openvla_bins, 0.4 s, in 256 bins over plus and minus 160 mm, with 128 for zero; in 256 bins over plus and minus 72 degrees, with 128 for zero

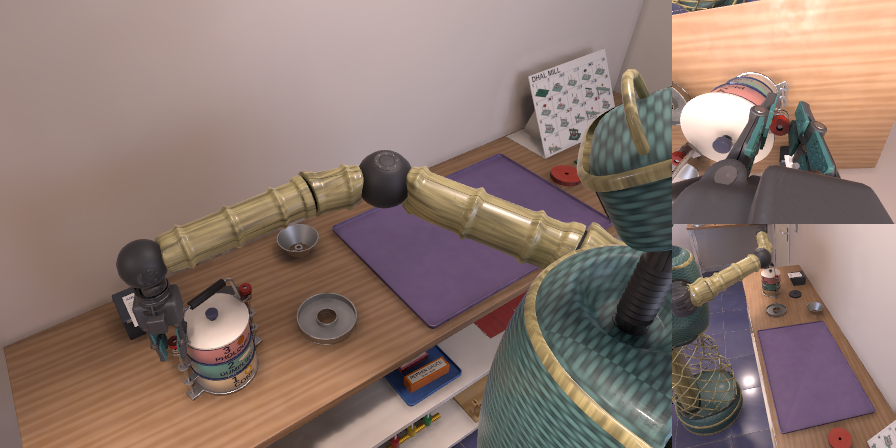R -333 246 1081, 3 77 64, -99 13 -11, 27. Base. Camera 1087, -3 -76 -65

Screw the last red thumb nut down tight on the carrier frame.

118 126 130 131 184 175 0 128 128 128
